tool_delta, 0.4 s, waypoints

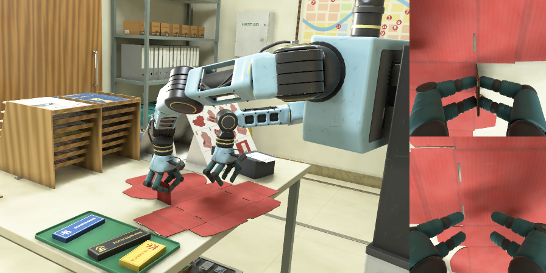R 82 475 1295, -1 100 0, -70 0 -72, 38, tips 19 -27 112, 19 27 112, -19 27 112, -19 -27 112. L -105 480 1200, 4 100 3, -70 5 -71, 0, tips 19 7 108, 19 -8 109, -19 -8 108, -19 8 108. Base. Camera 516, 1 23 97, 100 -5 0

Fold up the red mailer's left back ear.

R455422466486501500501t500500500i500500500m500500500r500500500 L505494465501500500534t500520502i500481502m500480502r500519502 B500500500
